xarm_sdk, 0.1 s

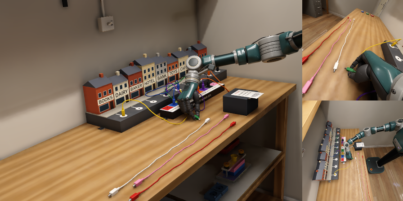R 585 30 17, -32 4 -95, 10 99 0, 2, tips 15 34 124, 16 59 126, 7 44 74, -10 41 66, -21 39 59. Base. Camera -160 1148 550, 62 -71 -32, -77 -64 -8
arm.set_servo_cartesian([585.3, 29.7, 17.4, 179.8, -19.0, 174.2])
arm.set_gripper_position(20)
arm.move_thumb(14.7, 34.3, 124.2)
arm.move_index(15.6, 59.2, 125.6)
arm.move_middle(6.6, 43.9, 73.7)
arm.move_ring(-10.0, 40.6, 65.9)
arm.move_little(-21.0, 39.3, 59.5)
base.move(0.0, 0.0, 0.0)

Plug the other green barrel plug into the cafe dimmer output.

arm.set_servo_cartesian([585.4, 29.6, 17.3, 179.9, -19.0, 174.1])
arm.set_gripper_position(0)
arm.move_thumb(15.7, 38.3, 123.2)
arm.move_index(16.7, 54.2, 124.6)
arm.move_middle(6.6, 43.9, 72.7)
arm.move_ring(-9.8, 40.4, 65.1)
arm.move_little(-21.5, 39.4, 59.0)
